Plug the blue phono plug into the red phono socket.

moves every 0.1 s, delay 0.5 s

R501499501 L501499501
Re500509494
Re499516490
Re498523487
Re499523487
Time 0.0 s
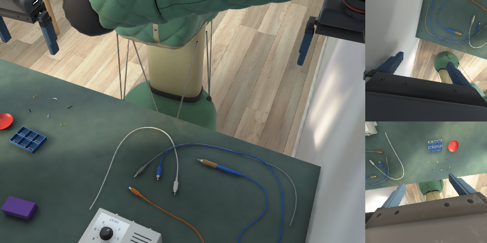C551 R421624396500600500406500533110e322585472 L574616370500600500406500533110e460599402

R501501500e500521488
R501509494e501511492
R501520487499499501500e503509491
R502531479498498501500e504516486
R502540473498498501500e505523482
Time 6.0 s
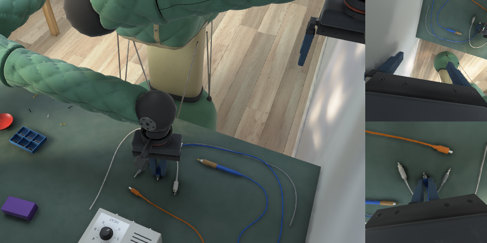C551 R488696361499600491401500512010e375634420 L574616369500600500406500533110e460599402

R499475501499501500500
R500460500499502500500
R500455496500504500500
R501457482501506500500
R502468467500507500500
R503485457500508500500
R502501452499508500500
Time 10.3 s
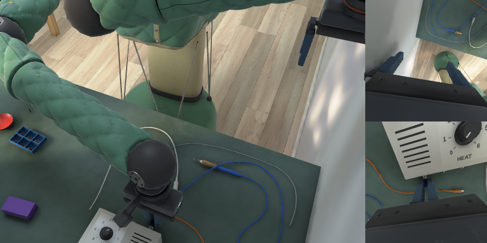C551 R487690325497600492408500540010e395632415 L574616369500600500406500533110e459599402

R497498496
R497498495
R496498495
R496498494
hold
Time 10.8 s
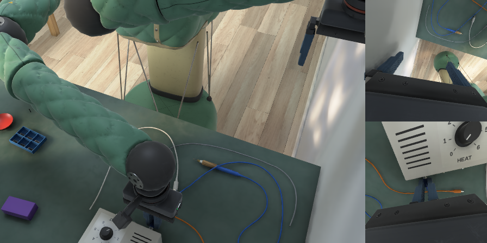C551 R487690324497600493408500540010e396632414 L574616370500600500406500533110e459599402

R497498495
hold
hold
R498498499
R499498501
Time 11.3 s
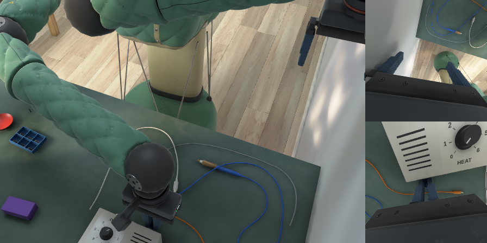C551 R486690324497600493408500540010e396632414 L574616370500600500406500533110e459600402

R500498502
hold
hold
R500498503
hold
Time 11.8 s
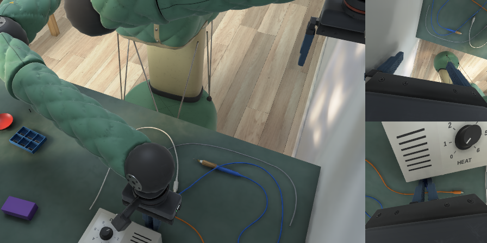C551 R486690324497600493408500540010e396632414 L574616369500600500406500533110e459600402

L499498502
R500498504
hold
hold
R499498502500500500500
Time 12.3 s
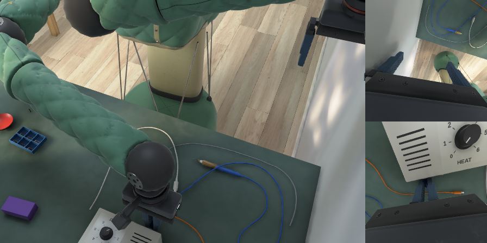C551 R486690323497600491408500540010e395632415 L574616369500600500406500533110e459599402

hold
hold
hold
R499498501500500500500
hold
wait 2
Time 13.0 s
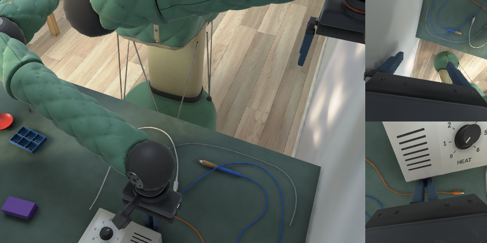C551 R486690324497600491408501540010e395632415 L574616370500600500406500533110e459599402

hold
hold
hold
hold
R499498501500500500519
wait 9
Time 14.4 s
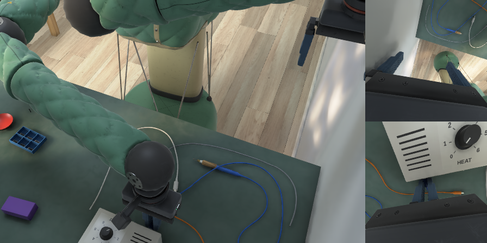C551 R486690324497600491408501539010e395632415 L574616369500600500406500533110e459599402

hold
hold
R501499502
R501499503501500500500
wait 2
R500487502
R501475504
R503464509
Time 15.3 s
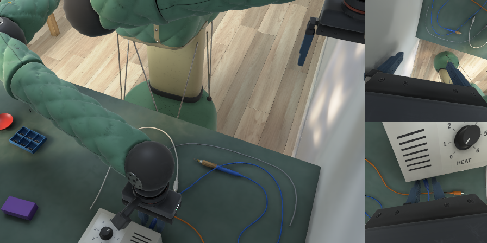C551 R486690323497600491408500540029e395632415 L574616369500600500406500533110e459599402

R505461514 L500498502
R505462516
R505470515
R504477512
R503484510
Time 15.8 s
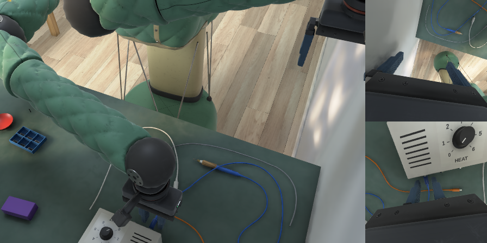C551 R487686324497600492408500540029e396630415 L574616369500600500406500533110e459599402

R502491506
hold
hold
R499498501
hold
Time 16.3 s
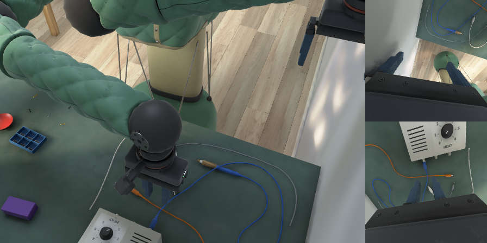C551 R490670331497600492408500540029e394621416 L574616370500600500406500533110e459599402

hold
hold
R499498501
hold
hold
R499498502
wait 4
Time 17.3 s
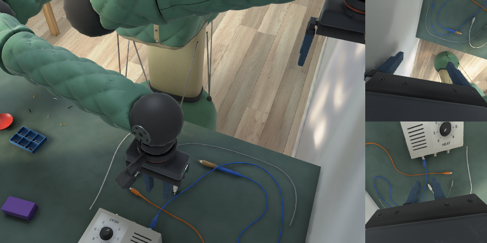C551 R490668332497600492408500540029e394620416 L574616369500600500406500533110e459599402

hold
hold
hold
hold
hold
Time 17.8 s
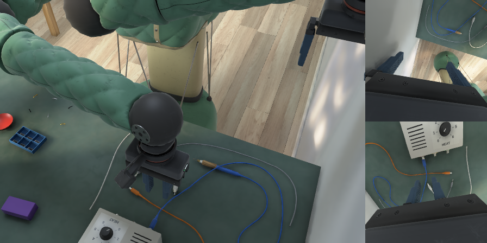C551 R490668332497600492408500540029e394620416 L574616369500600500406500533110e459599402

hold
hold
hold
hold
hold
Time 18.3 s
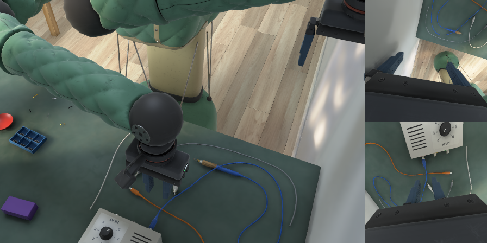C551 R490668332497600492408500540029e394620416 L574616369500600500406500533110e459599402

done
